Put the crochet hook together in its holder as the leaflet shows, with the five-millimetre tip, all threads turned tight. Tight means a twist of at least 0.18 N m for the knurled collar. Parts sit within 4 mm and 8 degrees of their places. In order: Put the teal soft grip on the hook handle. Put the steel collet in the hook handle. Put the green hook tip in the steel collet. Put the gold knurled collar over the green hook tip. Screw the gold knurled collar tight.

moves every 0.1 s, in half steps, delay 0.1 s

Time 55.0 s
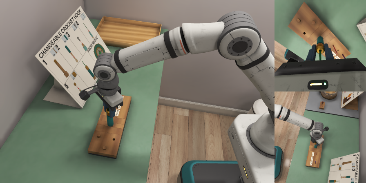C547 R481669377500600499445501584025e565573369

R502500500500564498500
R502500500500522498500
hold
hold
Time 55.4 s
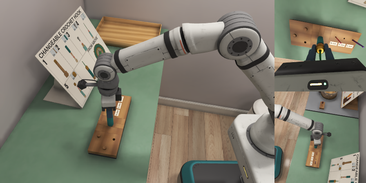C547 R481669377501600499492501600025e565573369

R502500500500496498510
R502500500500486498506
R502500500500450498500
R502500500498414500500
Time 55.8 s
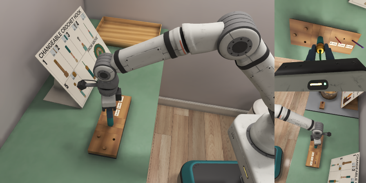C547 R482669377501600499487501599030e565573369

R500500500498398500500
R500498500498394500500
R500498500500394500500
R500498500500394500500
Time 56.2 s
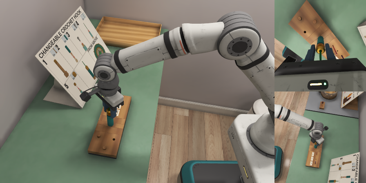C547 R482670377501600499425502566031e565574369

R500500500498394500500
R500500500498394500500
R500500500500394500500
R500498500500394500500
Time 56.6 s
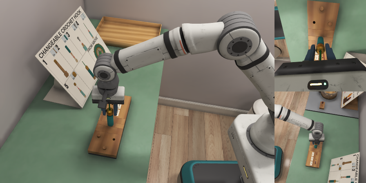C547 R482670377501600499400501492031e565573369

R500500500498394500500
R500500500498394500500
R502500500500394500500
R502498500500402500500
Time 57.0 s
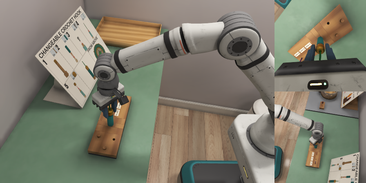C547 R482669377501600499445499416031e565573369

R500498500500440500500
R500500500500480500500
hold
hold
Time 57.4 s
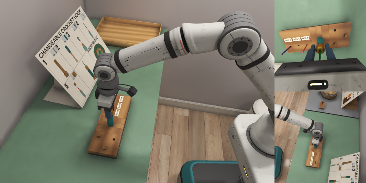C547 R482669377501600499479499402031e565573369

R500498500500504500469
R500498500500514500500
R500500502500546500500
R500500502500578500500
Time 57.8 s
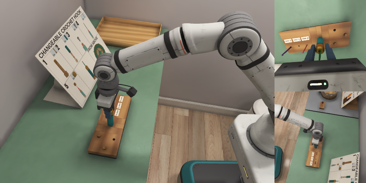C547 R482669377501600499474499403027e565573369

R500500500500592500500
R500500500502596500500
R502500500502596498500
R502500502502596498500
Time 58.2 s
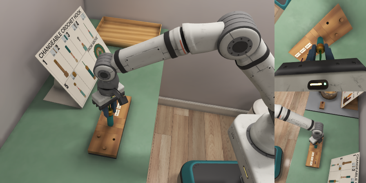C547 R482669377501600499421500438025e565573369

R502500502500596500500
R502500502502596500500
R502500500502596498500
R502500500502594498500
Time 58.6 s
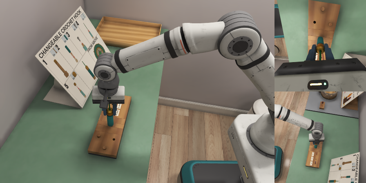C547 R481669377500600499401500516025e565573369

R502500500502594498500
R502500500500592498500
R502500500500576498500
R504500499500556498500
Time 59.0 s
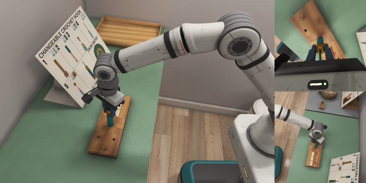C547 R481669377500600499428501570025e565573369

R504500499500530498500
R504500499500510498500
hold
hold
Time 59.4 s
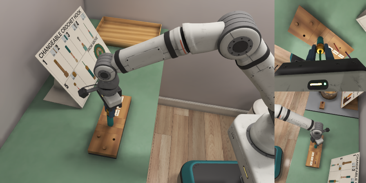C547 R481669377500600499449501586025e565573369

R502500500500502498520
hold
hold
R502500500500500498500
hold
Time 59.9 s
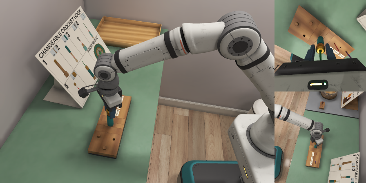C547 R482669377501600499449501586041e565573369

hold
R500488500
R500466500
R500442500
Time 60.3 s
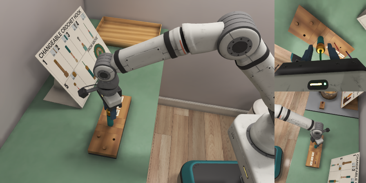C547 R482668377501600499449502586045e566573369

R500422500
R505418505502500508500
R513424514502500522500
R527438525502500532500
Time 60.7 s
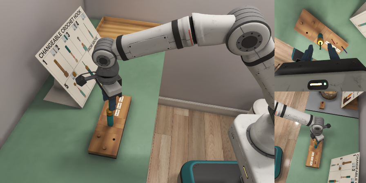C547 R482652378496600500449499586045e575565369

R540454535503500536500
R547468540505500536500
R551476541505500534500
R546484536504500528500
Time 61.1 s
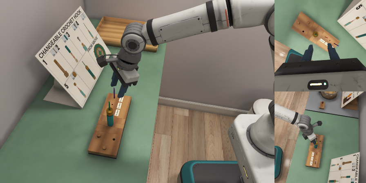C547 R491643386470595502452483586045e596552369

R532490526502500520500
R517496515500500512500
R507498507
hold
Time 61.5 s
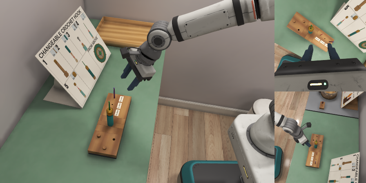C547 R497641391457590503455475586045e604549369

hold
hold
hold
hold
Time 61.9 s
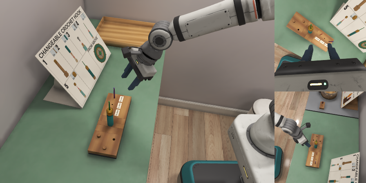C547 R497641391457590503455475586045e603549369

hold
hold
hold
hold
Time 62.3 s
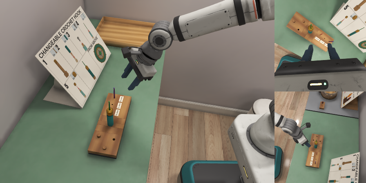C547 R497641391457590503455476586045e603549369

hold
hold
hold
hold
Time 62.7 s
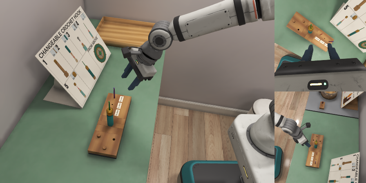C547 R497641391457590503455476586045e603549369

done
